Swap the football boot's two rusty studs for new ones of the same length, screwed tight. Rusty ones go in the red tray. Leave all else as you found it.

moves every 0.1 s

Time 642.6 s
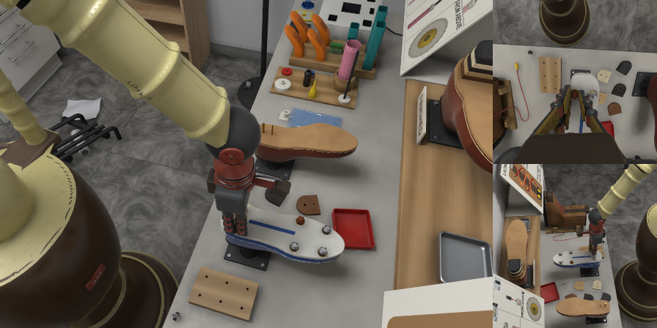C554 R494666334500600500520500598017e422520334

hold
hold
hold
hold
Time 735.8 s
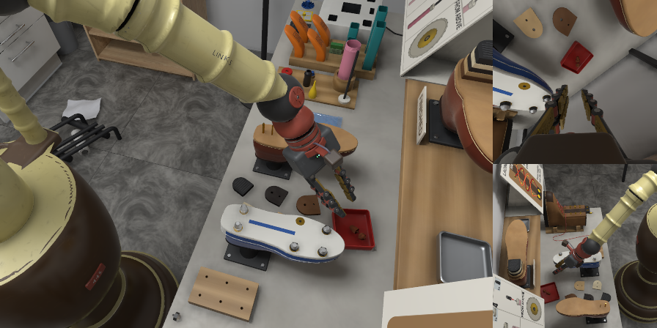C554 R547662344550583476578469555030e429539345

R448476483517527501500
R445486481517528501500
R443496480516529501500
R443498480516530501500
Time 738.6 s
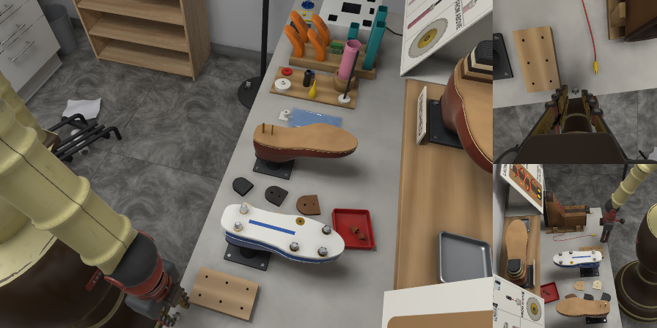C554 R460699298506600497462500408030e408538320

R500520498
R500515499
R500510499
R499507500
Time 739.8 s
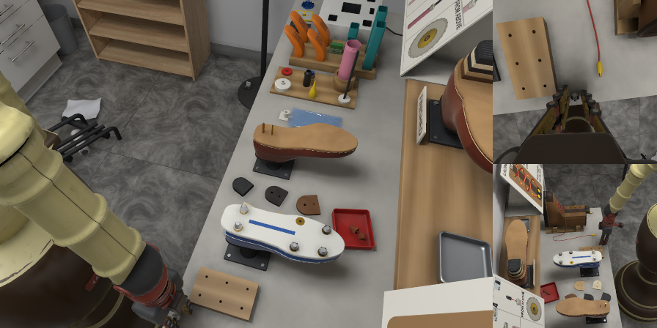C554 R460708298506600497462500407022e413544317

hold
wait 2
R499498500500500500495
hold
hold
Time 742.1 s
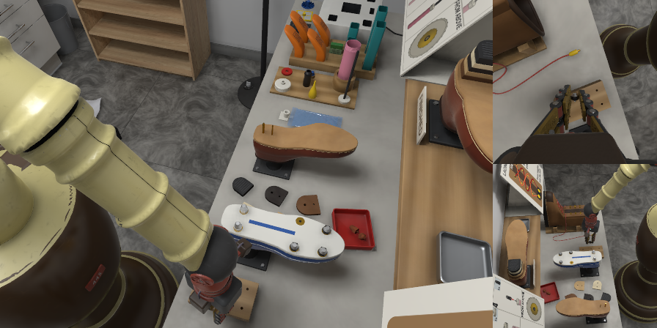C554 R484694299495600498426498567017e423542319

R519503500498548501500
R514507500497544501500
R508505500498529500500
hold
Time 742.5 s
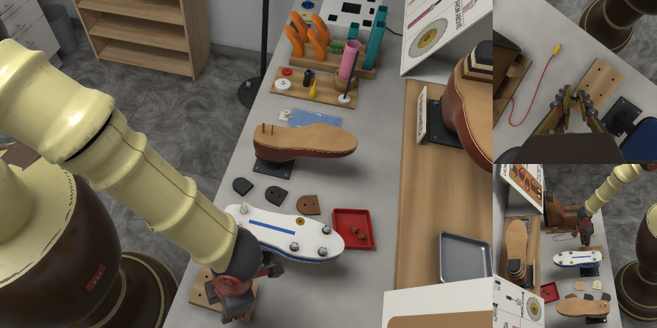C554 R490697299492600498468500595017e430546318

R499498500500502499500
R498498500
hold
hold
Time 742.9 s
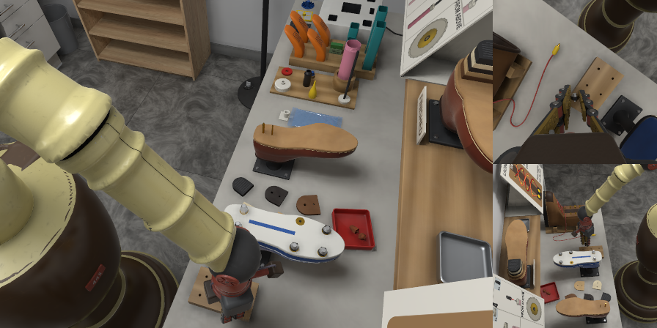C554 R489696299493600498468500595017e429546318

hold
hold
hold
R499506500500501500500
R499513500
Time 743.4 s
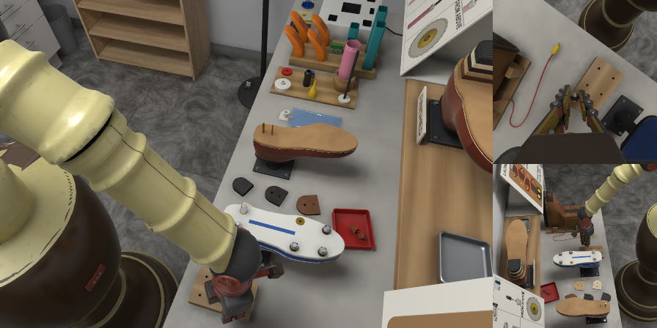C554 R489698299492600498469500595017e430546318

R499515500
R499510499500500500515
R498504500500500500513
hold
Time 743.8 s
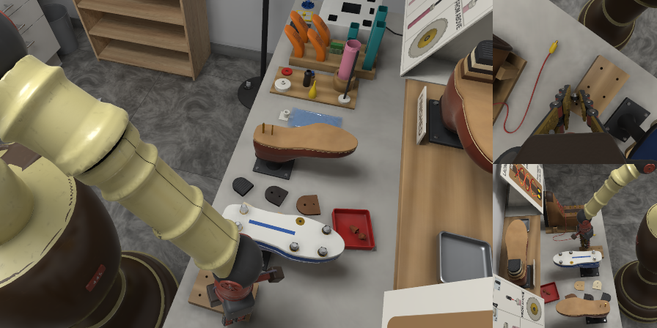C554 R490702299492600498469500595019e433549318

R498499500
hold
R499499499
hold
hold
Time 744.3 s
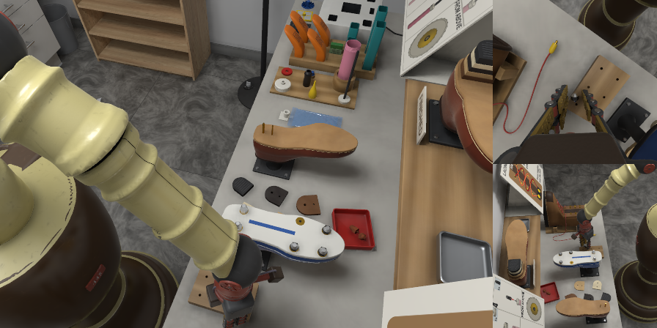C554 R489702299492600498469500595030e433550318

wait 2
R499494500499499499500
R498486500498498496500
R497482500496495492500
R495487501495493487500
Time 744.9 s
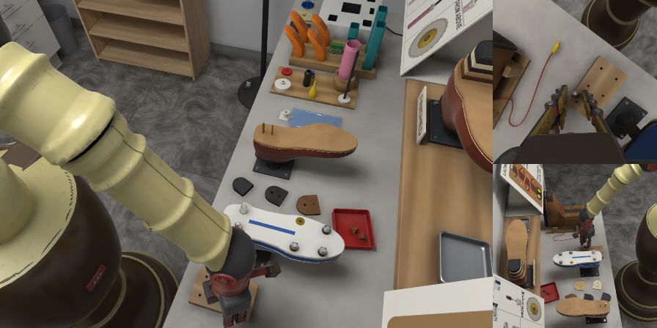C554 R489698299498600495466504594030e428546319

R495494501494491484500
R496497501495491483500
R497497500497492484500
R497498500499494487500
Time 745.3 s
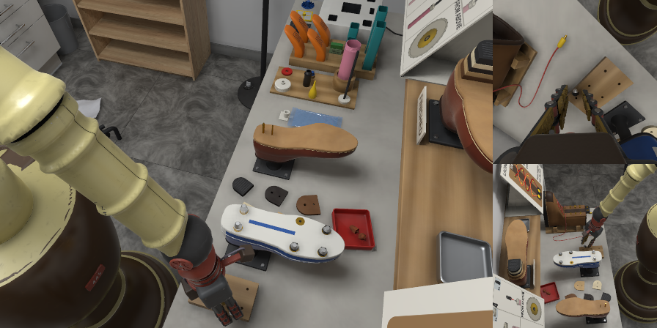C554 R488697300521597489457519588030e417542322

R497498499500496489500
R497498498500497490500
R497498497501497488500
R495498498503496484500e541481472
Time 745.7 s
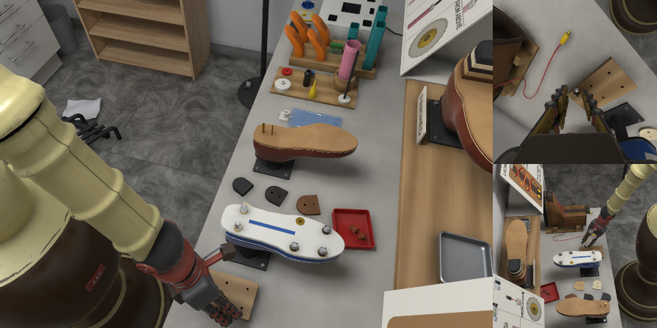C554 R487697299536593489457527586030e414540321

R494498499507495481500
R497500502512495478500
R493508505514496479500
R496498500512499480500
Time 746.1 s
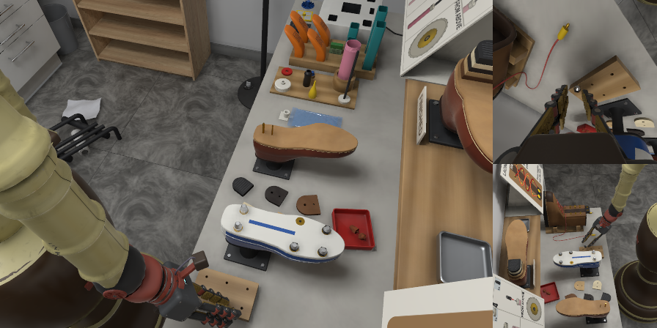C554 R486697298558581500460529587030e425538308

R494498500512500482500
R495499499513500483500
R497500498513500484500
R498500497514500484500
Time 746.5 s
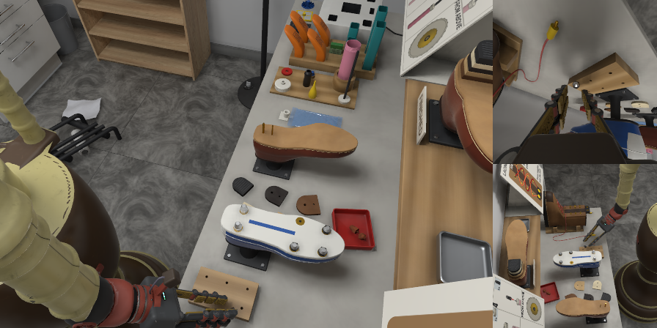C554 R485696298576564512466523591030e425548294

R497501498514500484500
R497501498514500484500
R497501498514500484500
R497502498514500484500
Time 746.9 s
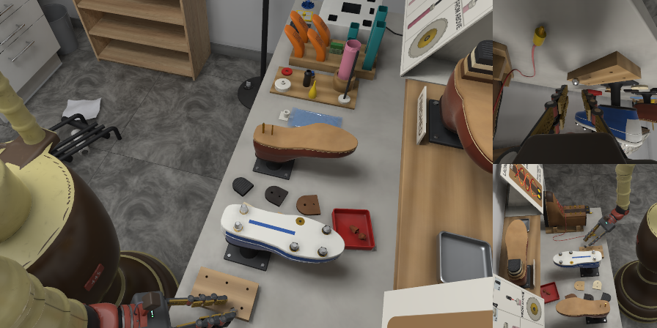C554 R484697297587543523470512595030e425562280

R498502498514499484500
R498502499514498484500
R498501500511498488500
R498501500
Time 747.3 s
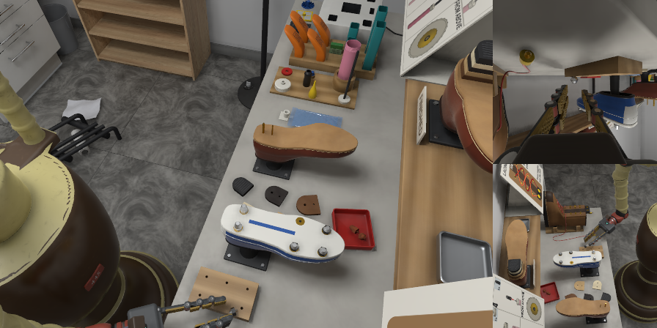C554 R484698297593520530469500595030e424580269

R499499500501500498500
hold
hold
hold
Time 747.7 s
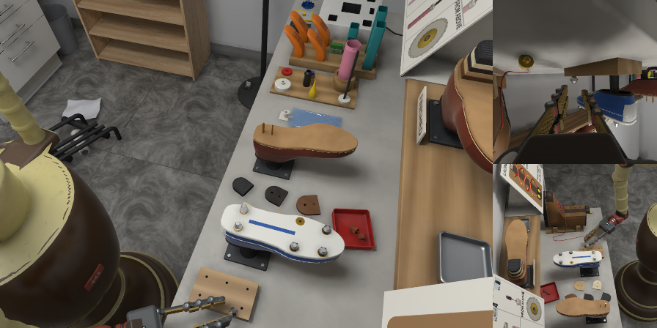C554 R483698297594518531469500595030e423581269

hold
R500499501
R501499501
hold
hold
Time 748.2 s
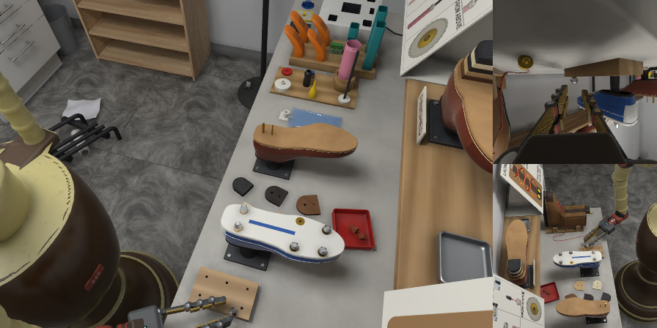C554 R484698297594518531469500595030e424581269

hold
R504506503
R508513504500500499500
R508515504
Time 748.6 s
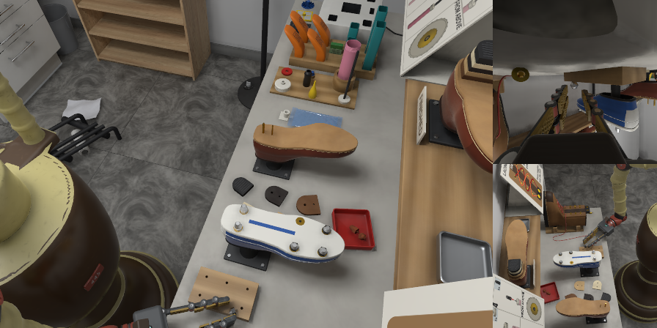C554 R486702298594517531469500595030e426584269

R504511502
R500505501
hold
hold
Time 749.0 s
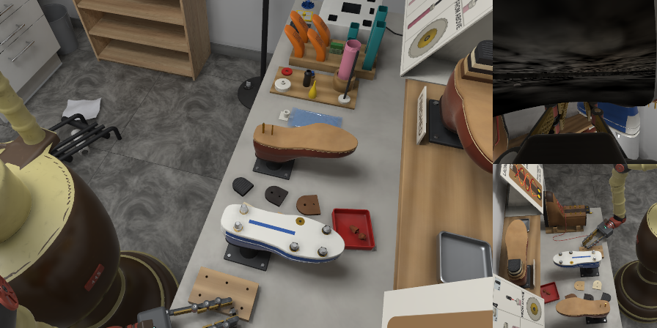C554 R487704298594517531469500595030e428588269

R499498501500500500480
hold
hold
hold
hold
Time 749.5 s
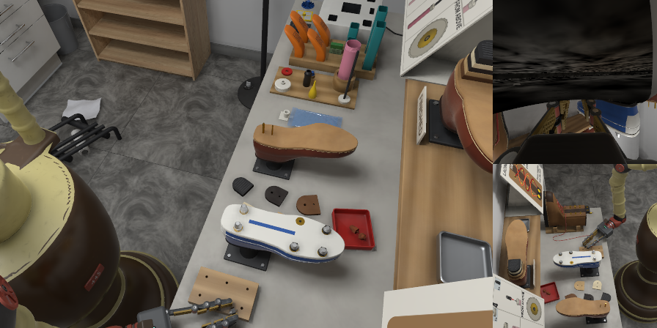C554 R487704298594517531469500595022e427588269

hold
hold
hold
hold
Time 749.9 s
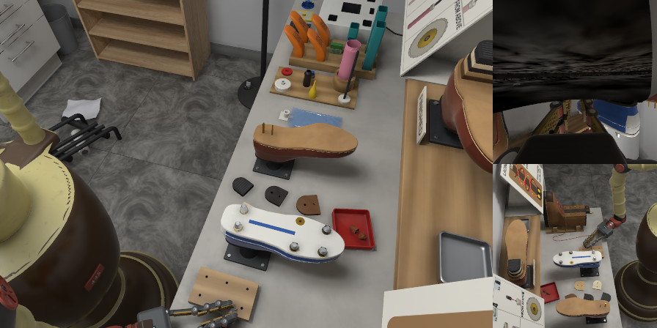C554 R487704298594517531469500595017e427588269

hold
hold
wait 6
R501486502496500501500e492481516
R503474503490500503500
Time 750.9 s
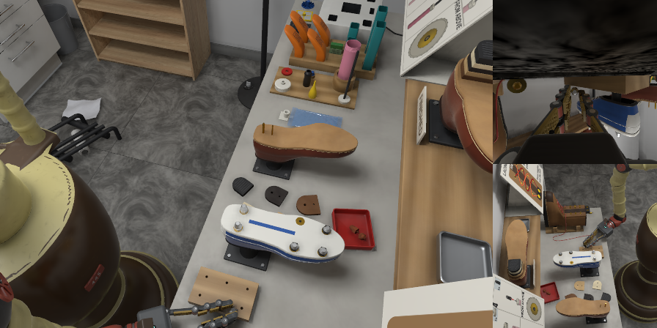C554 R487701298594519530469503595017e426586271

R506470507480499506500
R509477510473498509500
R512481510468496509500
R512482510466495510500
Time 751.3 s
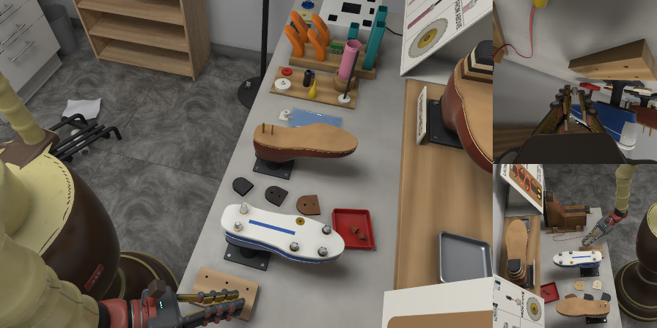C554 R491692301589539522464534587017e426563286

R510480510465493509500
R509477510464491509500
R509475509463488508500e480456550
R508473509462486509500
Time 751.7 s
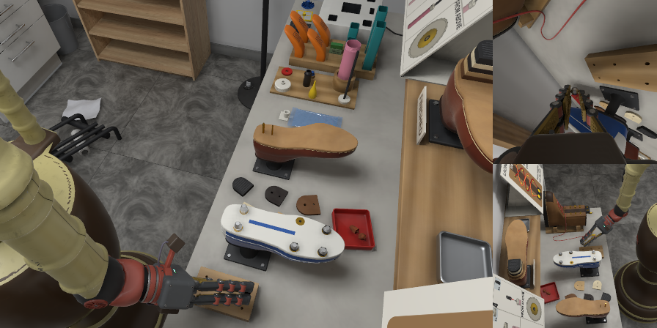C554 R495684305581558508448566554017e421543307

R508471508461483509500
R508469509461481509500
R510469509462478510500
R510472511464477511500
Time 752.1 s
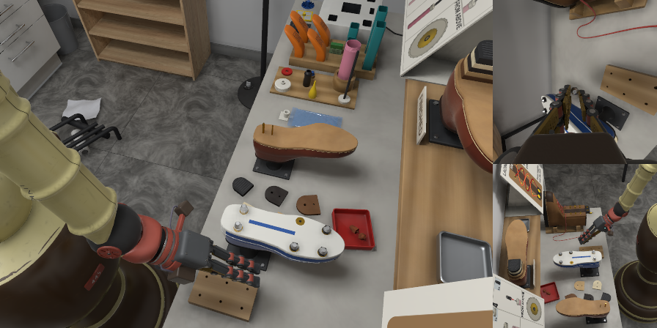C554 R499672309572569495431572499017e408530323

R512475512469475512500
R513479513473475512500
R515481513475473512500
R516484516475468513500
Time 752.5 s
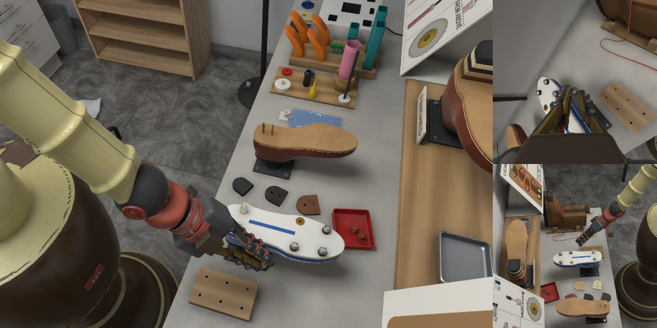C554 R505665314562578491430550449017e401526330

R515486516478468513500
R511490512484475510500e507499503
R506494508491483506500
R504496507494486505500
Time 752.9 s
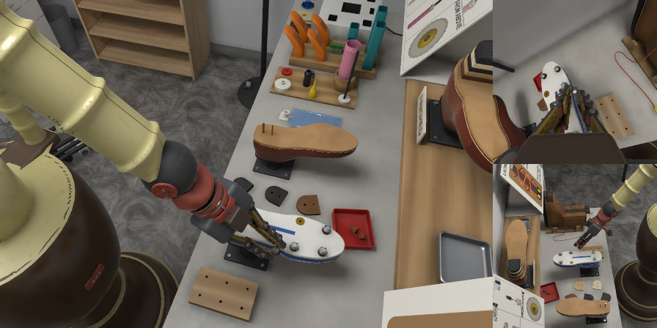C554 R509661319554584493447528420017e403524331

R505497506494486505500
R506497505495486505500
R506496507494483505500
R509493511490473508500
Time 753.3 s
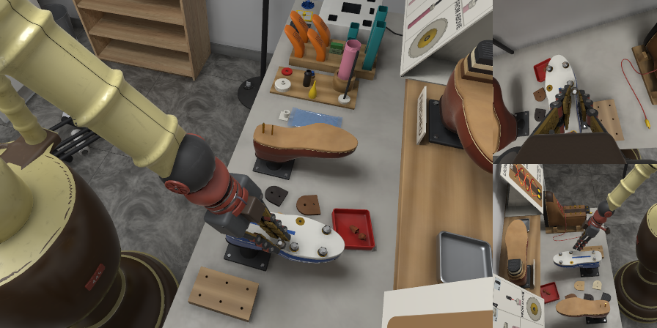C554 R512661322548588497464517408017e407523331

R513493514487463511500
R516495515487459512500
R516497515489457511500
R515497515491457510500
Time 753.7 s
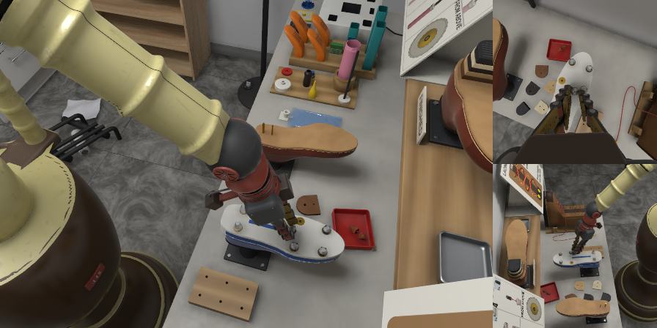C554 R519660328532595505520498402017e415525331

R514497514493457509500
R514496514495456508500
R513500514497458508500
R512504512498464506500
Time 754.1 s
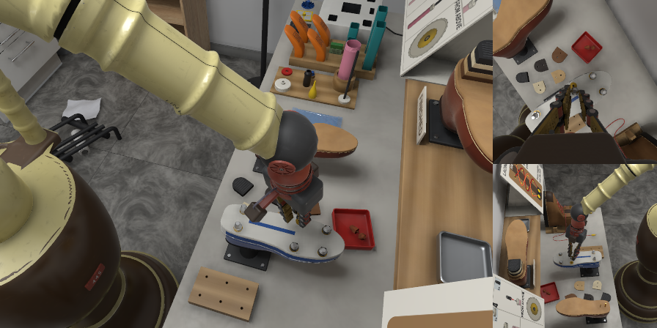C554 R525660334515598513571498430017e427530331

R508508508499473504500
R503504504500486501500
Re500518500
Re497515500
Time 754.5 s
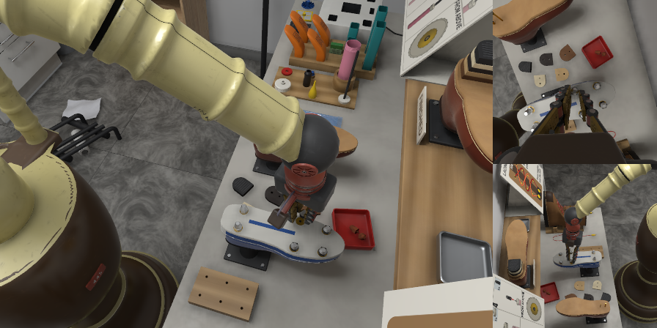C554 R527662336510598515583500444017e432534331

R498498499500500500500
hold
hold
hold
